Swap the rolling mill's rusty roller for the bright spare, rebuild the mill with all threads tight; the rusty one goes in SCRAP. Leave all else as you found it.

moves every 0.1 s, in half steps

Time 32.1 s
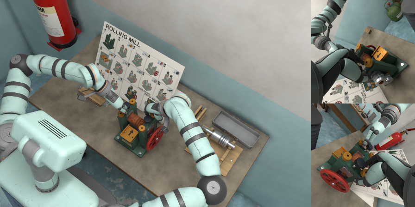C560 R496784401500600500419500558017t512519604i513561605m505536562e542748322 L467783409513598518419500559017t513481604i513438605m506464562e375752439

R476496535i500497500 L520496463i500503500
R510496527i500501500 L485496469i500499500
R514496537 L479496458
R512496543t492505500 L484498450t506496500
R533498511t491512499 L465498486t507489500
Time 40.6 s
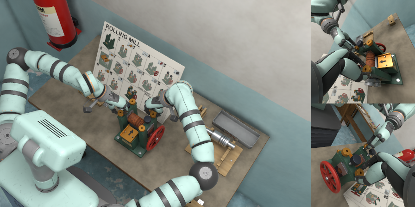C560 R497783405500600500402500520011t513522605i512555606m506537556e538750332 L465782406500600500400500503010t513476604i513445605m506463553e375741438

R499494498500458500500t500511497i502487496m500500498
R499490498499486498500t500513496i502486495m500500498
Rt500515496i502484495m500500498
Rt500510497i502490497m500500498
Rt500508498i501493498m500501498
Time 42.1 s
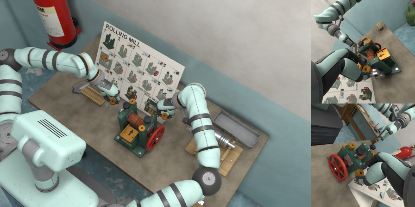C560 R510784402500600499406500533011t512522604i513555605m506538553e540750328 L457777416500600500405500532010t513476604i513445605m506463553e366742437

R564560483502538499500e524526451 L456572549500542500500
R557568483500534500500e518532457 L461582541502538499500
R545576487500526500500 L471590531502530499500
R535582490500520500500 L479596522501520502500
R521586492500512500500t501509498i502490498 L487598512501512502500
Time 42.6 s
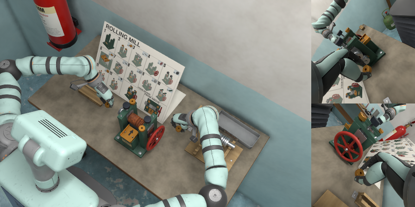C560 R524806399500600499417500556011t512522604i513555605m506538553e544759316 L449802426500600499418500557010t513476604i513445605m506463553e358758437

R511588495502508499500t501511497i502489497 L494598505
R505582496t501513497i502487496 L497594500503502500500
R500574497t501515496i502486495 L497586500
R498556497t501516496i502484495 L499566498500500500500
R499534498t501514496i502486496 L499542496
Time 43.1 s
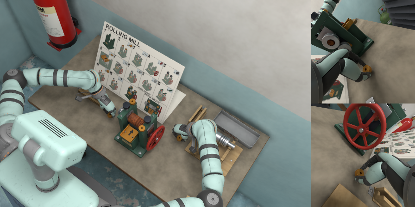C560 R525826399500600500419500558011t513523604i513554605m506538553e543771315 L448826426500600499419500558010t513476604i513445605m506463553e359772435

R498516497t501513497i502488497 L498520497
Rt500507498i501493498
L499498498
Ri501492498 Lt503484496m500499500
Rt500506499i501494499 Lt502488497i501512496
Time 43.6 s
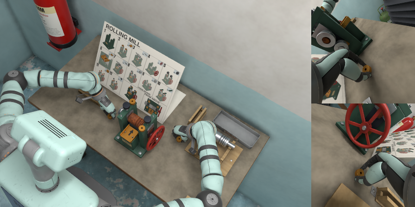C560 R525827399500600500419500558012t512522604i513555605m506538553e543773316 L448827426500600500419500558010t513477604i513445605m506462553e359773435

Rt500502500i500498500 Lt500496499i500504499m499500500
R499496498500498500500t500499500i500501500 L499498498500498500500t499500500i500499500m500501500
Rt500499500i500501500 Lt499501500i501499500
R500494500500502500500t500498500i500502500 L499496498500502500500t500502500i501498500
R500478500t500498500i500503500 L499480498t500502500i501498500
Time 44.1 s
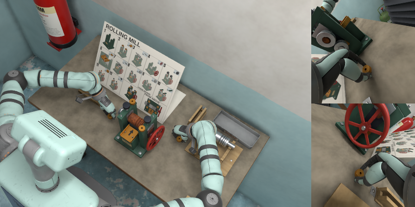C560 R525827399500600500419500558015t512520605i512557606m506538553e543773316 L448827426500600499419500559014t513479604i513443605m506463553e359773435

R499454498t500495500i500507500m500500501e505472504 L499458498t500505500i500495500m500500501
R498426497t500497500i500505500m500499505e507456503 L499432498m500500505
R498402497 L499412498i499497500m500501507
R493388497m499500505 L499398496
R490384497m499500505 L500392497m499500505
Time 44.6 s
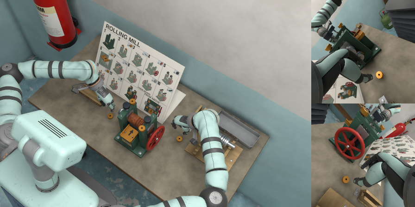C560 R524803399500600500419500559020t512517604i512562606m505537558e545761315 L448805426500600500419500559020t513483604i513438605m506464560e358763436

R475386493 L506390498
R456394490m500499503 L512392496
R437406484 L529396492
R419420480m500500501e494448502 L549406489
R406434477e494456505 L571430483
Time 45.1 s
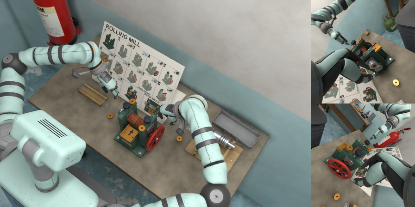C560 R508777395501600500419500559020t512517604i512563606m505536562e545746314 L457778425500600500419500559020t513484604i513438605m505464562e366749438

R398450475e491464511 L586454479
R409472477e492480516 L585478480
R424490481e493490515 L571494485
R446526487 L546526489
R468552494 L524548492
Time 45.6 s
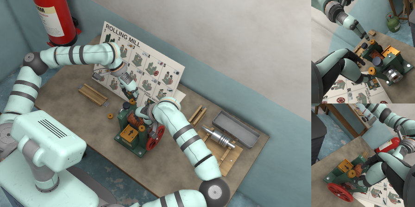C560 R488777391500600500419500559020t512517604i512563606m505537562e543740316 L476778421499600499419500559020t513484604i513438605m505464562e387748438

R485554496 L508550497
R496542498 L500538500
R499522498 L499520498
R498504497
R498498497 L498498497
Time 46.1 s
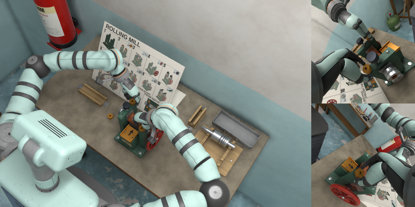C560 R487784391500600500419500558020t512517604i512563606m505537562e544746316 L476785421500600500419500559020t513484604i513438605m505464562e387753438

hold
hold
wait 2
L499496496
hold
hold
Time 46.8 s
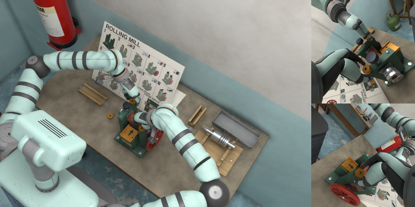C560 R487784391500600500419500558020t512517604i512563606m505537562e544746316 L476785420500600500419500559020t513484604i513438605m505464562e387753438

hold
Rt500505500i500492499 Lt500495500i500505500
hold
Rt500505500 Lt500495500i500505500
Rt500505500i500497500 Lt500496500i500505500
Ri501500500 Lt500496500i500505500
Rt501505499i501494499 Lt500501500i500501500
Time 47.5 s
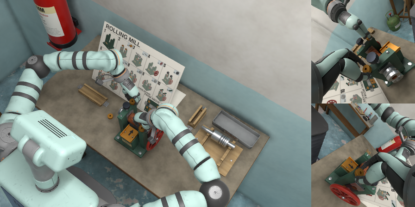C560 R487784391500600500419500558012t512522605i513557606m505537562e544746316 L476785420500600500419500559012t513478605i513443606m505464562e387753438

Rt502515495i503483494m500500498 Lt501490497i502511497m500500499
Rt503525490i504473489m500500497 Lt502479493i503521492m500500497
Rt503527489i504472487 Lt503471488i504528487
Rt504527489m500500497 Lt503473489m500500497
R498496497500480500500i503473488 L498496497500484500500t504473489i505527488m500500497
R498496497499444498500t504520493i501479492m500500497 L496496495500456500500
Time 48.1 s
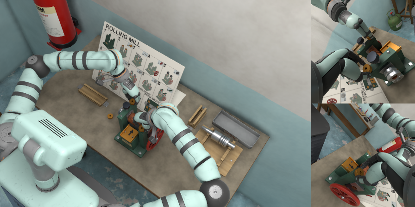C560 R487785391500600500415500553009t512524604i515555605m505537558e544747317 L477785421500600500416500554009t512476604i514445605m505464558e387753438

R499496498500422500500t502512497i500486496 L496496495502438499500m500500497
R499496498500416500500t501511497i502487496m500500497 L498496497502432499500e477462499
R498496497500432500500t499511497 L498496497500432500500
R498496497500468500500t500514496i503483495m500500498 L498496497499432498500t506472488m500500498
Rt499513496i502485496m500501498 L499496496499446498500
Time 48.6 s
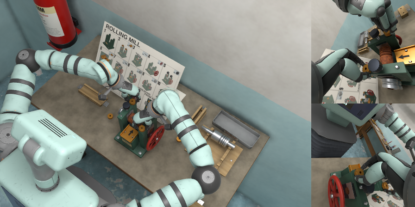C560 R487784391500600500400500496010t514523604i513555605m505537554e539751329 L476785421500600500400500495008t511476604i513446605m505464555e381743438

Rt499512496i502487496 L499496496500474500500
Lm500499499
hold
Lt506479492i504520492
Lt505487496i502513496m500499499
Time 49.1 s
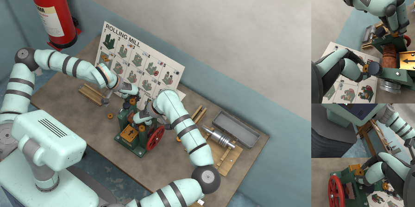C560 R487784391500600500400500496010t514523604i513555605m505538553e539751329 L476785421500600500401500484009t512476604i514445605m505463553e382741438

Lt504488497i501512497
Lt504484495i501515495
R501496494 Lt504486496i502513496
Lt503485496i502514496
Rt500514496i502485495 Lt504483494i503517494
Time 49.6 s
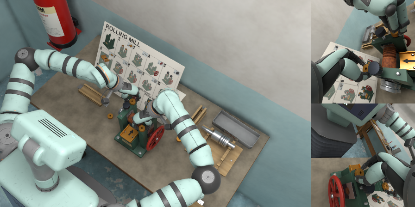C560 R487784391500600500400500496010t513523604i513555605m505538553e539751329 L476785421500600500401500484010t513476604i513445605m505462552e382741438

Rt501516495i503482494 Lt503484495i502515495
Rt500514496i502485495 Lt502490498i501509498
R500496497500502500500t500505499i501495499 L499496496500504500500t501497499i500503499
R500496497500510500500t500499500i500501500 L499496496500510500500t500501500i500499500
R500496497502540499500t500498500i500501500 L500498497500532500500t500501500i500499500
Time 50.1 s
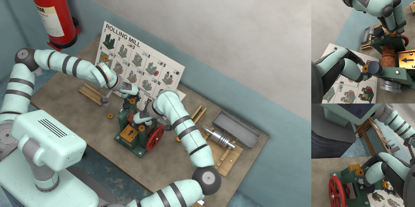C560 R487784391500600499400500504012t513522604i513557605m505538553e540751328 L476785420500600500400500491013t513478604i512443605m505462552e382741438

R502496499503568498500t500498500i500502500 L500496497502554499500t500502500i500499500
R506496505515580494500t500498500i500502500 L500496497500564500500t500502500i500498500
R514494512526578488500e518470440 L498498497500564500500t500503500i500497500
R520494503528548487500 L491498487500566500500i500498500
R521496488522516489500t500499500i500501500m500499503 L483498480500562500500m500501502
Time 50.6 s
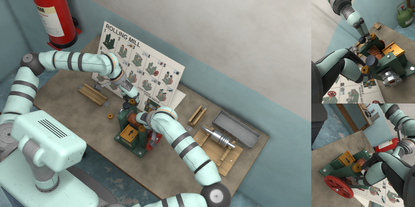C560 R491784392511598515419500558016t512520604i513559605m505538553e545745314 L475785419500600500413500549017t513481604i512440605m505462552e384749438

R502498479513502493500t500499500m500499506 L476498490502538499500m500502506
R480500472m500499506 L475496506m500501507
R477500458m500500504 L492496516m500501506
R482498449i502493499m500500502 L514496522m500500502
R465498486i503489499 L517496537m500500503
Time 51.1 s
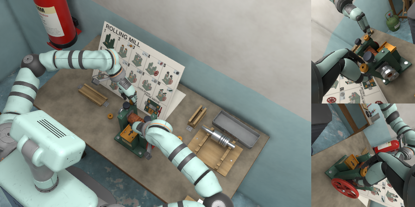C560 R487784383513597519419500559017t512519604i512562605m505536559e546744306 L474784421500600500419500559020t513481604i513434606m505464560e384752439

R446500532i501492499 L515498548i500507499
R474500546t500499500i500499500m500500502 L536500519i500510499
R513498538 L552500472
R521494532t499500500i500502500 L521496455i500501500
R518494531t493504500 L482494461i500499500
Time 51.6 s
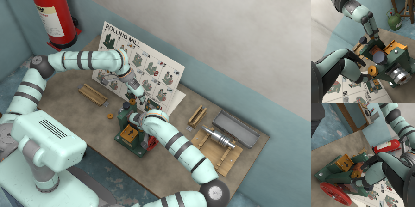C560 R485784394513598518419500559024t517512605i513560605m505536561e544745316 L481785420500600501419500558018t508483604i513441605m505464562e392752437

R529496509t492509499 L474498464i500498500
R540498476t495508499 L479498464t508496500
R518496460t499502500m500500501 L465494486t510492500
R491498460t501500500 L453494514t509489500
R486498456t502499500i500499500 L477496529t502496500
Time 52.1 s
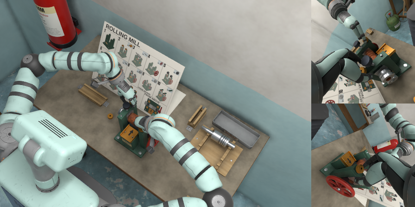C560 R489784388513597519419500558020t512519604i511569605m505536562e545745310 L472784419500600500419500558016t515480604i513440605m505464562e383751439

R486498453i501492500 L511498532498500501500t499500500
R465500489i502488499 L517498540t497502500
R447500533 L515498548i499506499
R474498546i500499500 L535500517i499509499e538496495
R511496536 L552500472i500507499e557492490
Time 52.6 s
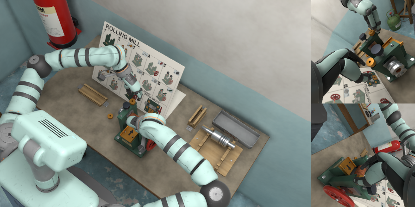C560 R483784391513598517419500558018t517517604i513559605m505536562e544745315 L480785425500600499419500559017t513482604i513440605m505464562e389752438

R521494532 L521496455i500501500m500500501
R518496531t492503500 L481494460
R529498509t491508500i500501500 L474496464
R540496476t495508499 L479498464t508496500
R518494460t500503500 L465496486t511492500
